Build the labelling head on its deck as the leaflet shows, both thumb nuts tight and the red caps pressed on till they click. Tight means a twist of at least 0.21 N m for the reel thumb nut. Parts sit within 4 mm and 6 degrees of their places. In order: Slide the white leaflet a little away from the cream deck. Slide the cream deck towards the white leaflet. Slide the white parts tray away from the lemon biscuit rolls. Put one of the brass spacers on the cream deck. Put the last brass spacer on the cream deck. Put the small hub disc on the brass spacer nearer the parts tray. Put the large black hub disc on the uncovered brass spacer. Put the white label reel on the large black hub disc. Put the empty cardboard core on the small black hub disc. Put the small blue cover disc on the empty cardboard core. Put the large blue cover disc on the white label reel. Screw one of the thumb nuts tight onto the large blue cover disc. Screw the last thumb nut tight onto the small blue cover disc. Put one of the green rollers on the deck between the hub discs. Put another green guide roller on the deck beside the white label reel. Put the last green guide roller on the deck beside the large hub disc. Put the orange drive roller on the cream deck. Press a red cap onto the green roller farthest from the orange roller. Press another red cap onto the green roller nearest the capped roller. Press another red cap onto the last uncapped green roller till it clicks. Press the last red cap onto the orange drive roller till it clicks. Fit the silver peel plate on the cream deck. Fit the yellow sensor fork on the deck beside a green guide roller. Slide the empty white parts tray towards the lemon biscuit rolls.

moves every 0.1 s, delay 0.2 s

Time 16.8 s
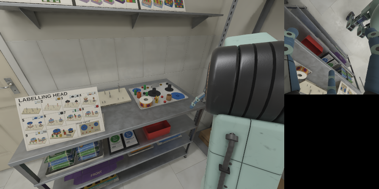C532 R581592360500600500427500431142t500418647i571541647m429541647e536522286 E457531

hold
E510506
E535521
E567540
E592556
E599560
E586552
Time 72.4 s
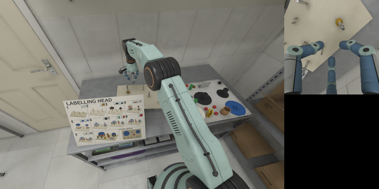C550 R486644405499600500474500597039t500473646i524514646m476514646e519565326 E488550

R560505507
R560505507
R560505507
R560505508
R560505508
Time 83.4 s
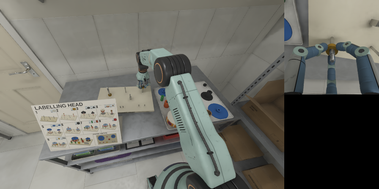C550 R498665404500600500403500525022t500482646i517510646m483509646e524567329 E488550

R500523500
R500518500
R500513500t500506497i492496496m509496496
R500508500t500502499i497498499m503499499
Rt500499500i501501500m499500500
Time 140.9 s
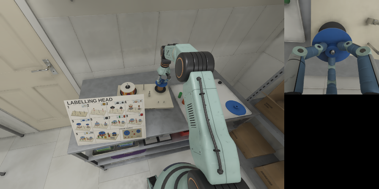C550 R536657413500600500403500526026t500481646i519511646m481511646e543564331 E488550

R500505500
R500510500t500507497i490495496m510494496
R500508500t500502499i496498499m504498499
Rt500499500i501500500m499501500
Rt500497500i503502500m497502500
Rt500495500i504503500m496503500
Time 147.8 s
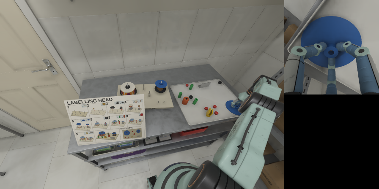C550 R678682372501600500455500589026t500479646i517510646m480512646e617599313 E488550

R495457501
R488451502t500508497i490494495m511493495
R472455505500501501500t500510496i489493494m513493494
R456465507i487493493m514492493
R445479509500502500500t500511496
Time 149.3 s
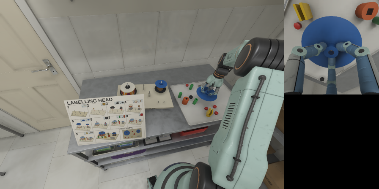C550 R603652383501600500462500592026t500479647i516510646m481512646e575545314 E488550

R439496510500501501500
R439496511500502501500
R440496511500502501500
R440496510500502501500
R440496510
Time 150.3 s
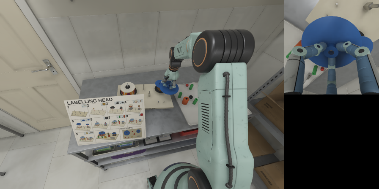C550 R540648393501600500467500595026t500479647i516510646m481512646e544543317 E488550

R439496510
R439496510500501501500
R440496510500502500500
R440496510500502500500
R440496510501502501500
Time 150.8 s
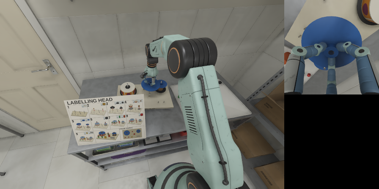C550 R506646398501600500471501596026t500480646i516510646m480511646e529551321 E488550

R443497510
R446498509500501501500
R454501508500502500500
R462504507
R474508505
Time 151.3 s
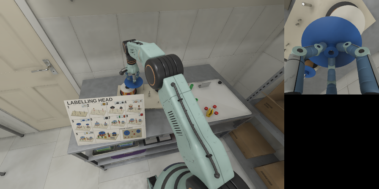C550 R476644403501600500474501597026t500480646i516510646m480511646e513568326 E488550

R485511503
R493508501
Ri489494495m515492493
R500500500500500501500
hold
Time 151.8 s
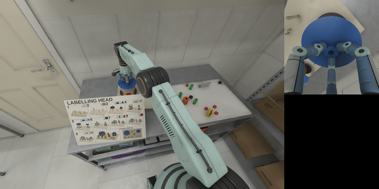C550 R468648404501600500474500597026t500480646i516510646m480512646e509579328 E488550

hold
R500505500
R501511500
R501513500
R500513500
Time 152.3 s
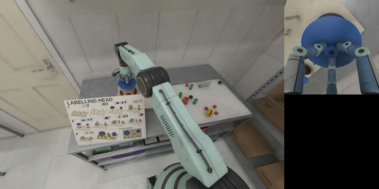C550 R468651404500600500474500597026t500480646i516510646m481512646e509579328 E488550

R500513500
R500512500
R500507500
hold
hold
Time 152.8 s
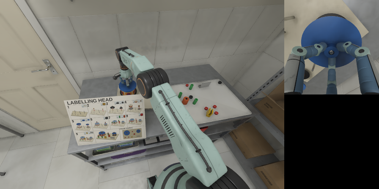C550 R468657404500600500474500597026t500480646i517510646m481512646e509581328 E488550

R500505500
R500510500t500508496i491495496m511493495
R500508500t500503499i497498499m504498499
Rt500499500i501501500m499500500
Rt500497500i503502500m497502500
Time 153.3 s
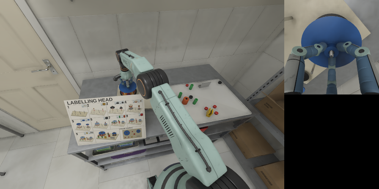C550 R468659404500600500474500597027t500479646i517510646m480512646e509582328 E488550

Rt500495500i504503500m496502500
Rt500493500i507504500m494503500
Rt500495500i506503500m494503500
Ri506502500m495502500
Ri503501500
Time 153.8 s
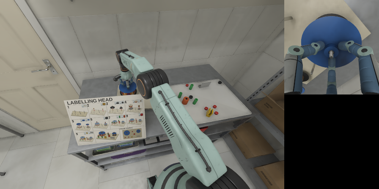C550 R468659404500600500474500597041t500472646i523514646m475515646e508581329 E488550

Ri501500500m500499500
Ri499500500
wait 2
R501486500
R503471499
R514462498500497500500m502499500
R528462497500493500500
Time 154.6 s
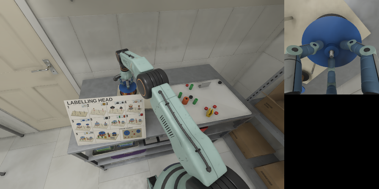C550 R469653404500600500474500597043t500472646i525515646m473515646e509578328 E488550

R544474497500486500500
R556491496500480499500
R561503495499479499500
R562507495499479500500
R562509495500480500500
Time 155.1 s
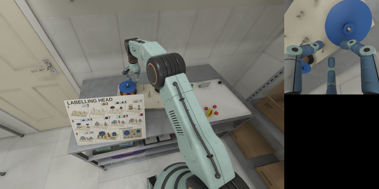C550 R490643403500600501452499588041t500472646i525515646m475514646e523557324 E488550

R562509494500480499500
R561509494500480499500
R561509495500480500500
R561509495500480500500
R561509495499480499500
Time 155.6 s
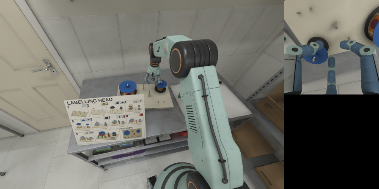C550 R524648400500600501422499563041t500471646i525515646m475514646e539549321 E488550

R562509495499480499500
R562509495500480499500
R562509495500480499500
R561509495500480499500
R561510495500480499500
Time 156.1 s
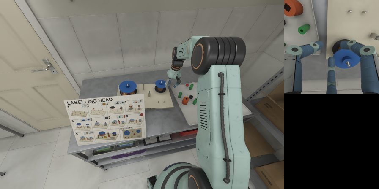C550 R558653398499600500405500530041t500471646i525515646m475514646e555548322 E488550

R561511495500480500500
R556515495500479500500
R548521496500480499500
R535527497501488499500
R521530499501496499500
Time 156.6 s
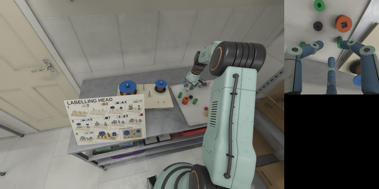C550 R590660395499600500400499491041t500471646i525515646m475514646e570555324 E488550

R510528499
R503522500
R501512500
hold
hold
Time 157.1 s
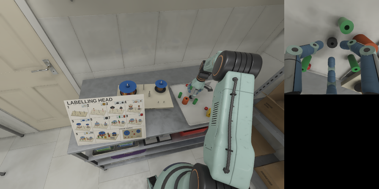C550 R598673395500600500401500484041t500471646i525515646m475514646e574562327 E488550

hold
R499510500
R499520500
R499521500
R499515500
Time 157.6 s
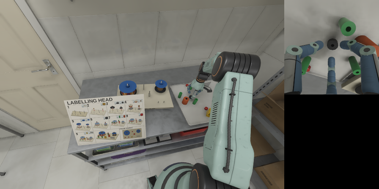C550 R598677395500600500401500484041t500471646i525515646m475514646e575564328 E488550

R499509500
hold
hold
Rt500504500i497498500m504498500
hold
Rt500504500i497498500
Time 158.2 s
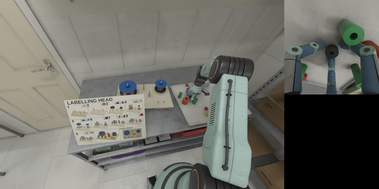C550 R598682395500600500401500484041t500472646i525515646m475514646e575567329 E488550

Rt500504500i497498500m504498500
Rt500504500i497498500
Rt500504500i497498500m504498500
Rt500504500i497498500m504498500
Rt500501500i501500500m501500500
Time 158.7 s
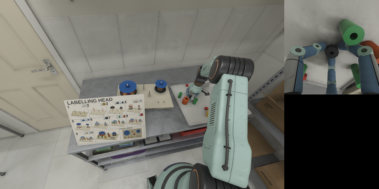C550 R598682395500600500401500484029t500479646i520512646m481511646e575567329 E488550

Rt500503498i496498498m504498498
Rt500506497i491495496m508495496
Rt500508497i488493495m510493495
Ri489494495
Ri490495496
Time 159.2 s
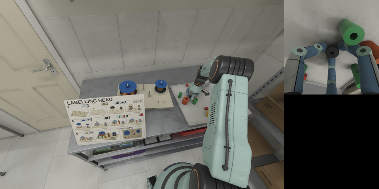C550 R598682395500600500401500484026t500480646i519511646m482510646e575567329 E488550

Rt500508497m510495495
hold
R500497500i491494496
R500487500
R498474500
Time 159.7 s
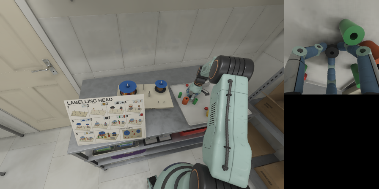C550 R598682395500600500401500484025t500480646i519511646m482510646e575567329 E488550

R490462500500499500500
R479457501499497500500
R464463503499489500500
R452474504500481500500
R445483505500479500500
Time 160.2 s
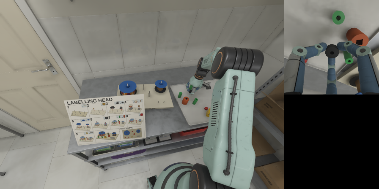C550 R589663395500600500403500477025t500480646i519511646m482510646e568555324 E488550

R441488506499480501500
R440491506499481501500
R441492506500481500500
R441492505500481500500
R441492505500481501500
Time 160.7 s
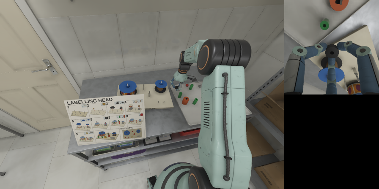C550 R557657398501600500418500442025t500480646i519511646m482510646e553550323 E488550

R441491506500480501500
R441491506500480501500
R440492505500481500500
R441492505500481500500
R441492505500481501500i490495495m509496496
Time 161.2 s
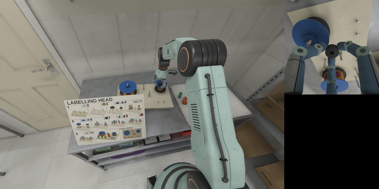C550 R524652400501600500445500416025t500480646i519511646m482510646e537551323 E488550

R441492505500481501500
R441492505500481501500
R441492506500481500500
R444493505500482500500
R449495504500482501500
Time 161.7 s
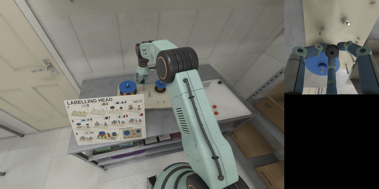C550 R492647403500600500479500402025t500480646i519511646m482510646e522560325 E488550

R456497504500484501500
R464501504500487501500
R475507503500492500500
R485511502500497500500
R493508501
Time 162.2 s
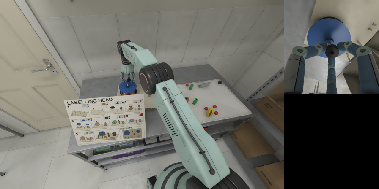C550 R470647404500600500505500400025t500480646i519511646m482510646e510577328 E488550

R498502500
hold
R500500500
hold
R500503500
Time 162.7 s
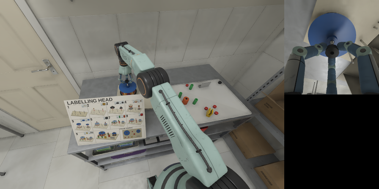C550 R468649404500600500505500400025t500480646i519511646m482510646e509580328 E488550

R501505500
R501505501
R500505501
R500506500
R500505500
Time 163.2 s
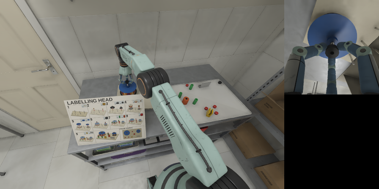C550 R468651405500600500505500400025t500480646i519511646m482510646e509581328 E488550

R500504500
R500505500
R500506500
R500505500
R500505500
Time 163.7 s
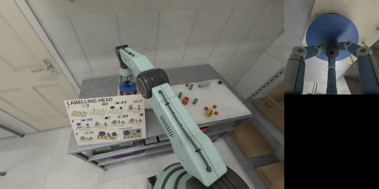C550 R468654405500600500505500400025t500481646i519511646m482511646e509581328 E488550

R500505500
hold
R500500500
hold
hold
hold
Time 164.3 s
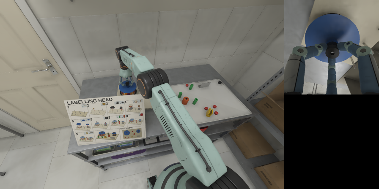C550 R468655405500600500505500400025t500481646i519511646m482511646e509581329 E488550

hold
Rt500507497i489495496
R500500500500510500500t500509496i487494495m511493495
R500500501500531500500i486494494
R500501501500547500500
R500501501500553500500t500508496i487494494m510493495
R500500501500553500500t500509496i486493494m511492495
